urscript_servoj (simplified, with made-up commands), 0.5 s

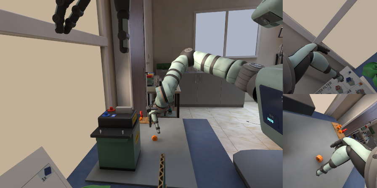R joints 112 68 -111 119 101 -100 169, 493 -264 72, -3 6 -100, 48 -87 -6, 59, tips 12 -11 103, 13 85 105, 5 36 63. L joints 144 86 -93 108 -121 84 -149, 537 239 445, 34 0 -94, -94 0 -34, 81, tips 13 10 103, 18 -89 104, 3 -90 105. Torso joints 182. Base. Camera 426 501 413, 15 -96 -22, -99 -15 -4
right: servoj([1.9486, 1.1783, -1.9341, 2.0737, 1.7649, -1.7423, 2.9445])
right: rq_move(69)
right: set_thumb([0.012, -0.011, 0.103])
right: set_index([0.013, 0.085, 0.105])
right: set_middle([0.005, 0.036, 0.063])
left: servoj([2.5074, 1.5053, -1.6220, 1.8861, -2.1046, 1.4700, -2.6029])
left: rq_move(0)
left: set_thumb([0.013, 0.010, 0.103])
left: set_index([0.018, -0.089, 0.104])
left: set_middle([0.003, -0.090, 0.105])
set_torso([0.182])
set_base([0.000, 0.000, 0.0000])

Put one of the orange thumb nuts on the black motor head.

right: servoj([1.9446, 1.1007, -1.9704, 2.1393, 1.5955, -1.8664, 2.6225])
right: rq_move(158)
right: set_thumb([0.013, 0.009, 0.104])
right: set_index([0.013, 0.071, 0.105])
right: set_middle([0.006, 0.037, 0.063])
